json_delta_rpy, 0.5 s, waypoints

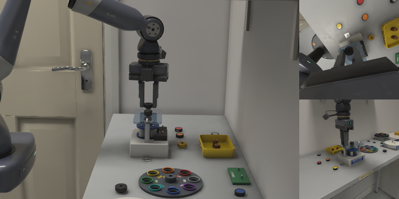R 517 113 978, -1 0 -100, 99 -17 -1, 27. Camera 499 -1178 1340, 2 96 -26, 100 -1 1

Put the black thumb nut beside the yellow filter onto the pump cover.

{"arm": {"position": {"x": 0.3, "y": 1.4, "z": -0.5}, "rotation": {"roll": 0.0, "pitch": -0.4, "yaw": -61.3}, "grip": 0.21}}
